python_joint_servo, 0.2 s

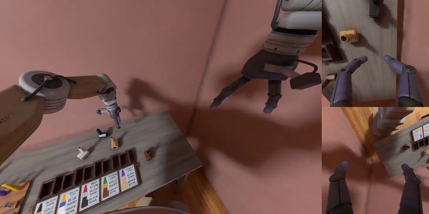R joints 152 18 -122 100 -71 55 75, 345 -194 448, 0 0 -100, 0 100 0, 126, tips 0 -74 146, 0 74 147. L joints 92 18 -128 49 -61 24 -30, 506 321 106, 0 0 -100, 92 38 0, 38, tips 0 28 146, 0 -27 146. Torso joints 639. Base. Head 6 43. Camera 100 9 655, 73 7 -68, 10 -99 0
right.servo_j([2.651, 0.306, -2.127, 1.753, -1.247, 0.961, 1.313])
right.gripper.move(0.126)
right.move_thumb(0.000, -0.074, 0.146)
right.move_index(0.000, 0.074, 0.147)
left.servo_j([1.606, 0.313, -2.238, 0.864, -1.057, 0.426, -0.522])
left.gripper.move(0.038)
left.move_thumb(0.000, 0.028, 0.146)
left.move_index(0.000, -0.027, 0.146)
torso.move(0.639)
base.move(0.000, 0.000, 0.000)
head.move(0.102, 0.742)

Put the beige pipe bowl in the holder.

left.servo_j([1.617, 0.365, -2.204, 0.959, -1.064, 0.368, -0.491])
left.gripper.move(0.039)
